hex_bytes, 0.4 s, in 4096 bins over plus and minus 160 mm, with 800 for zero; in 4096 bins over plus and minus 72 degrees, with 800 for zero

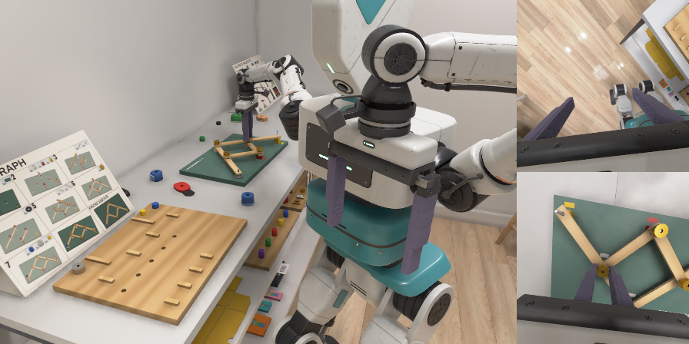R -55 595 1618, 0 100 0, -40 0 -92, 26. L 155 335 477, 0 100 0, -57 0 82, 128. Base. Camera 1442, -1 43 90, 100 2 0

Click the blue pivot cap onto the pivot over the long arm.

7FF8067808008007D5B91800800800800800800000800800800
